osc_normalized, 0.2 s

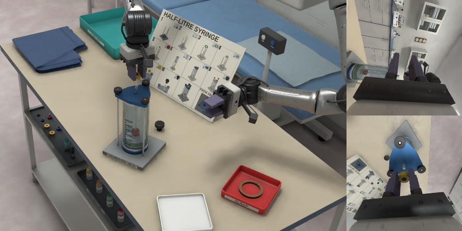R 567 -67 310, 0 0 -100, 99 -15 0, 23. L 456 152 259, 100 -1 0, 0 0 100, 26. Base. Camera 1433 1037 1191, -55 -59 -59, -76 65 6

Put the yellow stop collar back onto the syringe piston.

[0.001, 0.007, -0.071, 0.000, 0.000, 0.000, 0.76, 0.000, 0.000, 0.000, 0.000, 0.000, 0.000, 0.45, 0.000, 0.000, 0.000]
